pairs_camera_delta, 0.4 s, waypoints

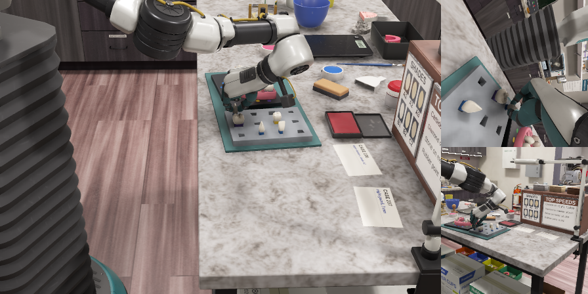R 36 -96 1371, -11 46 88, -99 -1 -12, 0, tips 15 35 124, 16 57 125, 7 44 70, -9 40 61, -21 39 56. Base. Camera 706, 1 -84 -54

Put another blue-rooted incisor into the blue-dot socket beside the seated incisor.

position x=+0 y=-20 z=-13 thumb thumb_x=+2 thumb_y=+14 thumb_z=-5 index index_x=+3 index_y=-13 index_z=-6 middle middle_x=+0 middle_y=+0 middle_z=-4 ring ring_x=+0 ring_y=+0 ring_z=-3 little little_x=+0 little_y=+0 little_z=-3 | base forward=+0 left=+0 turn_left=+0.0
